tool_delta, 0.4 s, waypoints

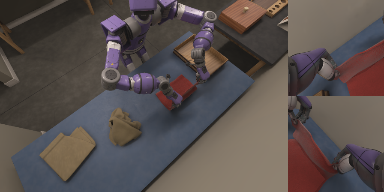R 184 919 337, 1 100 0, 86 -1 -50, 0, tips 16 48 121, 22 58 126, 3 53 124, -13 51 121. L 369 919 493, 0 100 0, -62 0 78, 0, tips 15 -38 123, 17 -55 124, 3 -49 126, -13 -47 121. Base. Camera 1059, -3 92 38, 100 3 0

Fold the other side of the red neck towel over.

R487522495501500500500t504528483i497477489m501492496r500501500 L499482495500499498500t505465481i503519492m502514492r500500500 B500500500
